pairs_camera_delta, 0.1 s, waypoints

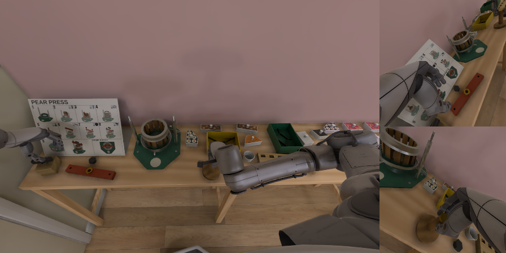R 101 153 740, 0 66 75, -2 -75 66, 21, tips 15 29 134, 25 64 136, 6 66 136, -11 64 132. L -531 99 636, 0 67 74, -48 65 -58, 48, tips 13 -18 134, 24 -83 136, 6 -83 135, -11 -84 131. Base. Head -15 48. Camera 1598, 0 -67 -75

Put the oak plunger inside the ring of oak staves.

R: position x=+0 y=-1 z=+0 rotation rx=+0.1 ry=+0.3 rz=-0.2 grip=-15 thumb thumb_x=+0 thumb_y=+7 thumb_z=-1 index index_x=-1 index_y=-4 index_z=-1 middle middle_x=+0 middle_y=-2 middle_z=-1 ring ring_x=+0 ring_y=-4 ring_z=+0 | L: position x=-1 y=+0 z=+0 rotation rx=+0.0 ry=+0.4 rz=+0.3 grip=+1 thumb thumb_x=+0 thumb_y=+0 thumb_z=+0 middle middle_x=+0 middle_y=-1 middle_z=+0 ring ring_x=+0 ring_y=-1 ring_z=+0 | base forward=+0 left=+0 turn_left=+0.0 | head pan=+0.2 tilt=+0.0
